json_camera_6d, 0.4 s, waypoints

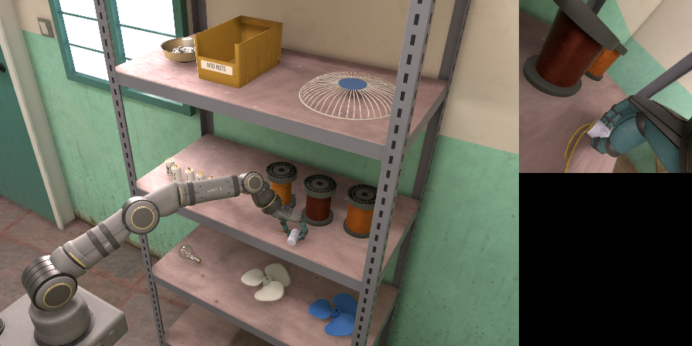R 104 182 1382, 14 81 57, 94 8 -34, 21, tips 13 23 104, 17 56 105, 3 56 105. Camera 937, 0 -83 -55
{"arm": {"position": [0.104, 0.182, 1.382], "rotation": [0.321, -0.578, 0.750, 0.937, 0.076, -0.342], "gripper": 0.021, "thumb": [0.013, 0.023, 0.104], "index": [0.017, 0.056, 0.105], "middle": [0.003, 0.056, 0.105]}}

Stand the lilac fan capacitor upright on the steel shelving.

{"arm": {"position": [0.097, 0.157, 1.375], "rotation": [0.353, -0.708, 0.612, 0.910, 0.107, -0.401], "gripper": 0.006, "thumb": [0.015, 0.042, 0.098], "index": [0.017, 0.043, 0.101], "middle": [0.003, 0.049, 0.103]}}
